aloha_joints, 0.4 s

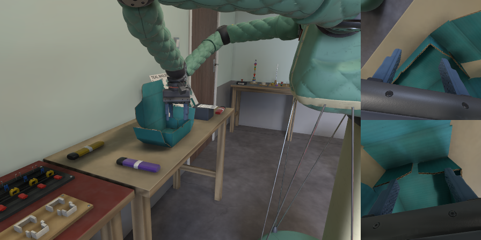R joints 89 39 -116 110 80 -65 -11, 676 -127 859, -1 1 -100, -100 7 2, 76. L joints 96 36 -119 120 81 -65 18, 617 83 919, 0 -1 -100, 92 40 0, 64. Torso joints 764. Base. Camera 296 978 1202, 31 -90 -30, -95 -32 0
[1.678, 0.622, -2.076, 2.090, 1.411, -1.137, 0.318, 0.58, 1.549, 0.672, -2.023, 1.927, 1.388, -1.138, -0.201, 0.70, 0.764, 0.000, 0.000, 0.000]

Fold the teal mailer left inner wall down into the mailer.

[1.689, 0.770, -2.074, 2.090, 1.421, -1.161, 0.666, 0.58, 1.537, 0.669, -2.028, 1.917, 1.382, -1.128, -0.202, 0.69, 0.767, 0.000, 0.000, 0.000]
